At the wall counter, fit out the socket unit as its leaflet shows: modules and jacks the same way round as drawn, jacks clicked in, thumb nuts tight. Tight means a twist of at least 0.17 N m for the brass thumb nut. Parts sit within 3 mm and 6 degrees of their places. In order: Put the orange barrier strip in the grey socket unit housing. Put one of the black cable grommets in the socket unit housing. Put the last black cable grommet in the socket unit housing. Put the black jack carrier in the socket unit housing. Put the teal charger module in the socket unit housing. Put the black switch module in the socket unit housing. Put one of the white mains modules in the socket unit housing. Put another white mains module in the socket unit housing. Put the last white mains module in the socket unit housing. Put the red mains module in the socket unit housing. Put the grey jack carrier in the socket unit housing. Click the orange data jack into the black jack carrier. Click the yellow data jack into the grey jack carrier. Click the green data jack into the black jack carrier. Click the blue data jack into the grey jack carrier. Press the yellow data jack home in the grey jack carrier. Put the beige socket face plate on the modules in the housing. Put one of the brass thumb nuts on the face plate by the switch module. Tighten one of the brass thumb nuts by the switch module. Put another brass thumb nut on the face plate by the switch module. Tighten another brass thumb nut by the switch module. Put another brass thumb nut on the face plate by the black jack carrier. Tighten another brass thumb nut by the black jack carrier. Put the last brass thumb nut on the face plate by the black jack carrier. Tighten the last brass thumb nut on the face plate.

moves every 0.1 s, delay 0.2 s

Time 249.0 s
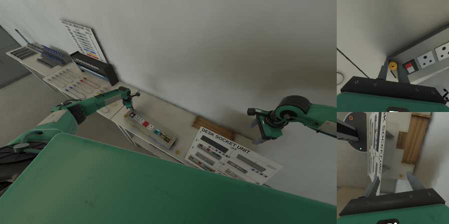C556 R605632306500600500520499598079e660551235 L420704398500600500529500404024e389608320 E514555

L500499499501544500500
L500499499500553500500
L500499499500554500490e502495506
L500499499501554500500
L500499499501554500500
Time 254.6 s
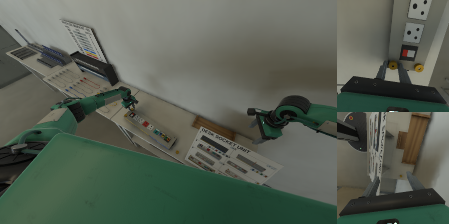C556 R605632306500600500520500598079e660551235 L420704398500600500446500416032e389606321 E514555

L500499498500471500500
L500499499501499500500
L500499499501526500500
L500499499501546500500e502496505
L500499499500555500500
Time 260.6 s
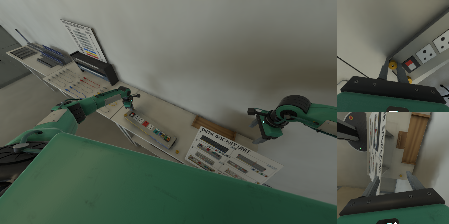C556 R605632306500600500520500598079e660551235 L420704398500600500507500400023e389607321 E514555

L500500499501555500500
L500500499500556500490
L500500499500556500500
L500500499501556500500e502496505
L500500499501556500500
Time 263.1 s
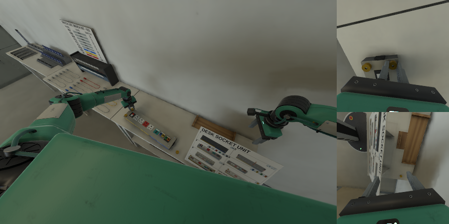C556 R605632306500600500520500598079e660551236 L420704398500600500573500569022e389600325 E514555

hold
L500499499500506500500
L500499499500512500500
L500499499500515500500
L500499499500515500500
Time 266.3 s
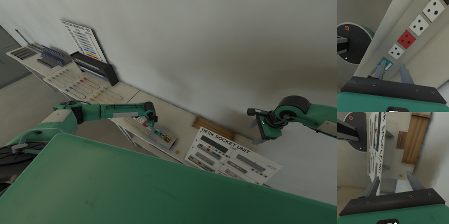C556 R605632306500600500520500598079e660551236 L473694350500600500508500600040e389607321 E514555

L546501458499478500500
L546501457499478500500
L545500458500479500500
L545501459500479500500e539527490
L543502460500479499500e539525488
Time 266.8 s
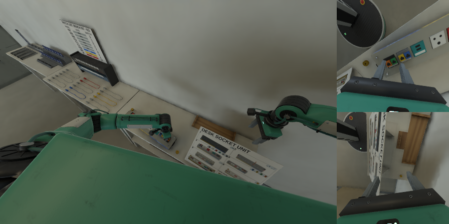C556 R605632306500600500520500598079e660551236 L498695328500600500468500595040e405622319 E514555

L535507467500483499500
L524511476500488500500
L512511487500494500500
L503509495
L499505500
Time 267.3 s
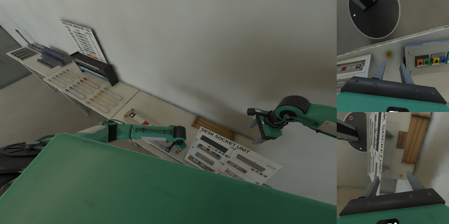C556 R604633306500600500520500598079e660551236 L516699311500600500441500581040e422634312 E514555

hold
hold
L499499499
hold
hold
hold
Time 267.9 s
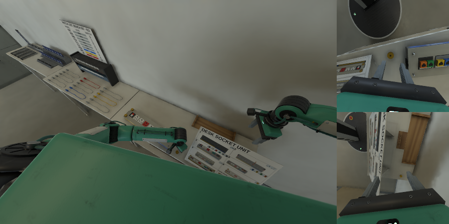C556 R605633306500600500520500598079e660551236 L516701311500600500441500581040e424636311 E514555

L498500500
hold
hold
L498499499
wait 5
L499505498
L500512496
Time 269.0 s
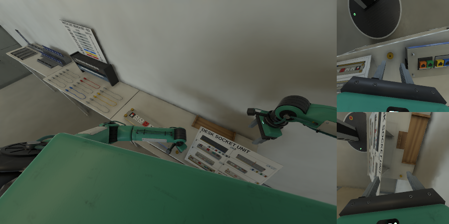C556 R605633306500600500520500598079e660551236 L516701311500600500441500581040e423636311 E514555

L500519493
L500522492501499500500
L500523493
L500520495
L499514498
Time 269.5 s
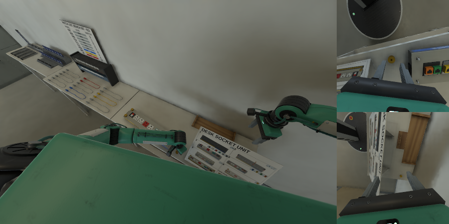C556 R605633306500600500520500598079e660551236 L516708309500600500441500580040e425638308 E514555

L499507499
L499502500
hold
hold
L499499499500500500460
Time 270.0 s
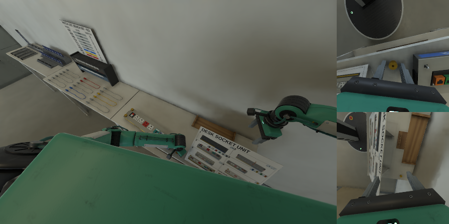C556 R605633306500600500520500598079e660551236 L516715308500600501440499580040e426640306 E514555

hold
hold
hold
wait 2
L499491500
L499481500
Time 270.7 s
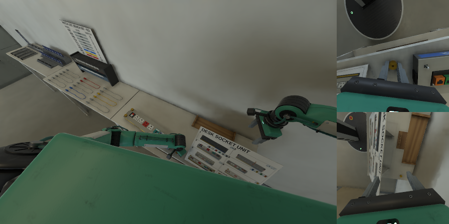C556 R605633306500600500520500598079e660551236 L516715308500600501440499580023e426640306 E514555

L499465500e496491512
L497453499500498500500
L494454501500488500500
L490464503499475500500
L487481505499465500500
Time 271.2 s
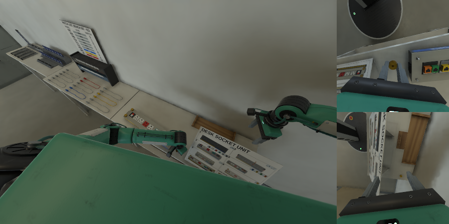C556 R605633306500600500520500598079e660551236 L516702308500600501439499580023e424637309 E514555

L485494507500459500500
L485502507500457500500e490511479
L484502507500456500500e490510478
L484502507500457500500e491510476
L484502507501458500500e493511475
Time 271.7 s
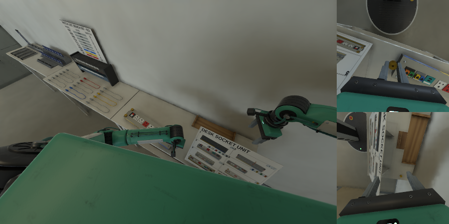C556 R605632306500600500520500598079e660551236 L510693311500600500404500529023e418640302 E514555

L485502507501457500500e495511474
L485501507500457500500e497510474
L485502507500456500500e498510474
L485503507500459500500e499509475
L488506504500469500500e501507480
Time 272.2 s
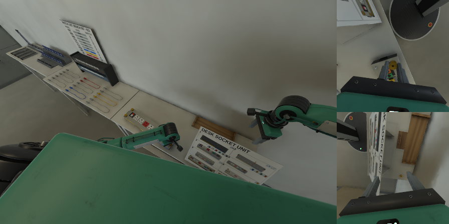C556 R605633306500600501520499598079e660551236 L502694315500600500412500452023e414646288 E514555

L492509503501479500500
L496510501501489500500
L498507500
hold
hold
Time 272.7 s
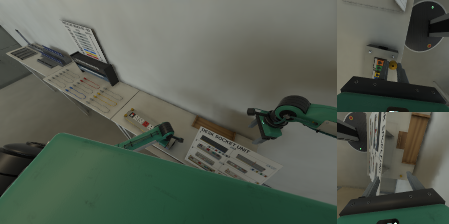C556 R605633306500600500520500598079e660551236 L498698318500600500447500415023e413649278 E514555

L499500499
hold
hold
L499499500
hold
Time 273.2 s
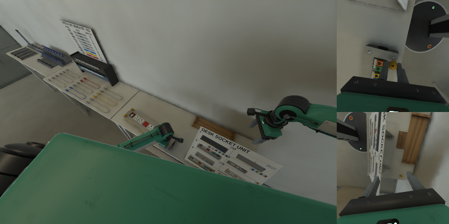C556 R605633306500600500520500598079e660551236 L497699318500600500447500415023e413649278 E514555

hold
L499499500
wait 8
L499499499
hold
hold
L503502497
L507505495
L506508496500500501500
L503509498
L501508499
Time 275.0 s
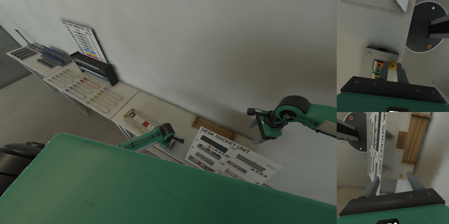C556 R605633306500600500520500598079e660551236 L499700317500600500447500415023e415650278 E514555

L500506499
L499503499
hold
hold
L499501499500500499500
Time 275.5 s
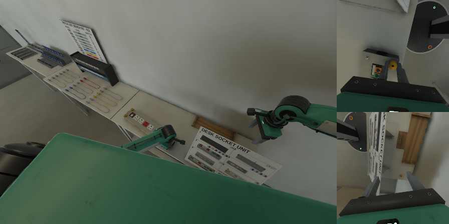C556 R605633306500600500520500598079e660551236 L500704317499600500447500415023e416650277 E514555

L499503499
L499502499500504499500
L499500499500511500500
L499500499500528500500e492491522
L499501499500546500500
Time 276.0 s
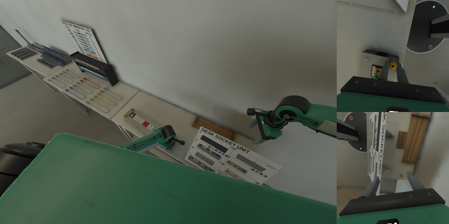C556 R605633306500600501520499598079e660551236 L500705317500600500444500417022e416650277 E514555

L499501499500554500500
L499501499500557500500
L499501499500557500500e492481535
L499501499500557500500
L499501498500556500500
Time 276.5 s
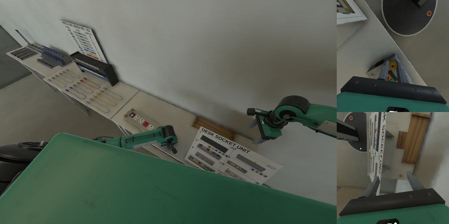C556 R605633306500600500520499598079e660551236 L500705317500600500401500490022e411644291 E514555

L499501498500557500500
L499501498500558500500e500480531
L499501498500557500500
L499501498500556500500
L499501498500557499500
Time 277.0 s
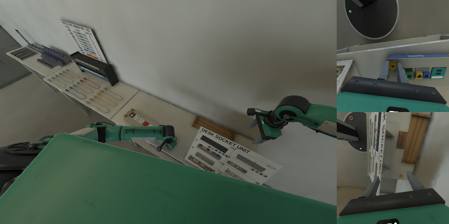C556 R605633306500600500520500598079e660551236 L500705317500600500441500580022e409633308 E514555

L499501498500558499500e506479525
L499501498501557500500
L499501498501557500500
L499501497500557500500
L499501497500557500500e512478522
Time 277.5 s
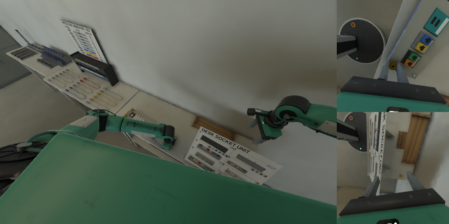C556 R605633306500600500520499598079e660551236 L500705317500600500539500592022e411623321 E514555

L499501497500556500500
L499501497500557500500
L498501497500557500500
L498501497500557500500
L498501497500557500500
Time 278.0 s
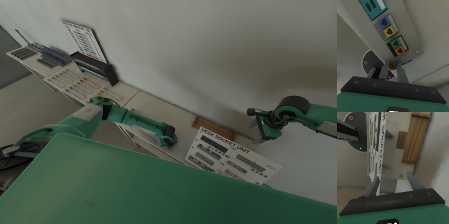C556 R605633306500600500520500598079e660551236 L500705317500600500600500502022e418609334 E514555

L498501497500557500500e520477518
L498501497500557500500
L498501497500557500500
L498501497500558500500
L498501497500557500500
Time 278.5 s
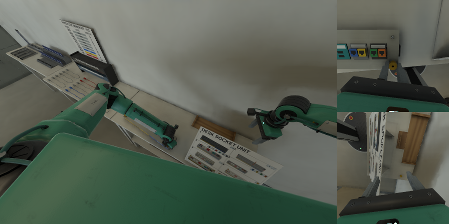C556 R605632306500600500520500598079e660551236 L500704317500600500561500421022e426599341 E514555

L497501497500553500500
L497501497500533500500
L497501497500513500500
hold
hold
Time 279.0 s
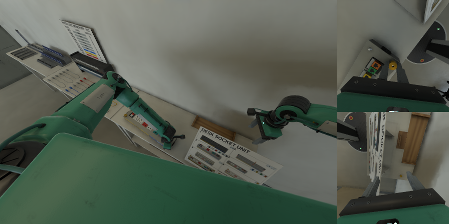C556 R604632306500600500520500598079e659551236 L500704317500600500484500401022e436588346 E514555

L497501497500495500510
L497500497500489500500
L498500497500472500500
L501499499500456500500
L500499499500448500500
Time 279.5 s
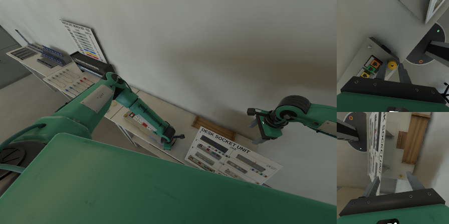C556 R604632306500600500520500598079e660551236 L500705316500600500494500400032e436589346 E514555

L500499499500447500500
L500500500500446500500
L500500500500447500500
L499499499500446500500e485519486
L499499499501446500500
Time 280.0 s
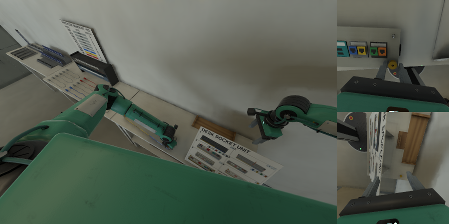C556 R605632306500600500520500598079e660551236 L500705316500600500584500445032e423603339 E514555

L500499499501447500500
L499500500500447500500
L499500500500447500500
L499500499500447500500
L499500499500447500500
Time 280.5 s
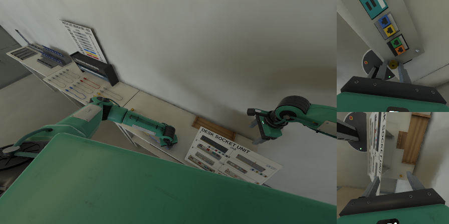C556 R605633306500600500520500598079e660551236 L500705317500600500595500531032e417612332 E514555

L499499499500447500500e492518482
L499499500500447500500
L499500500500446500500
L499500499500447500500
L499499499500447500500
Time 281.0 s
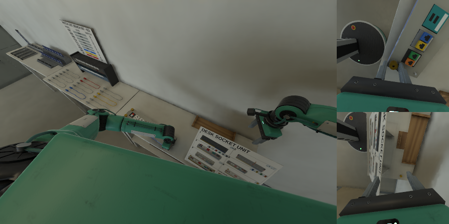C556 R605633306500600500520500598079e660551236 L500705317500600500526500596032e412622322 E514555

L500499500501447500500e498517479
L500500499500447500500
L499500499500447500500
L499500499500447500500
L500499500500447500500e502517475
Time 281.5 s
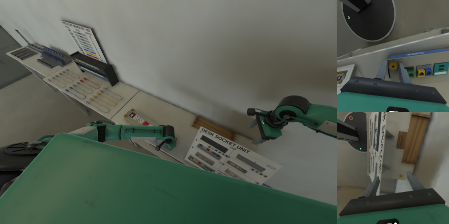C556 R605633306500600500520500598079e660551236 L500705316500600500435500576032e409632309 E514555

L499499500500451500484
L499500499500472500500
L499500499501499500500
L499500499501525500500
L499500499500544500500
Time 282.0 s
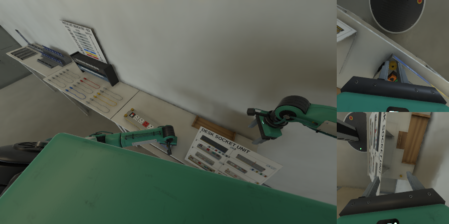C556 R605633306500600500520500598079e660551236 L500705317500600500401500512023e410640297 E514555

L499500499500553500500e499481530
L499500499500555500490
L499500498500553500500
L500500498500554500500
L500500498500553500500e505481525
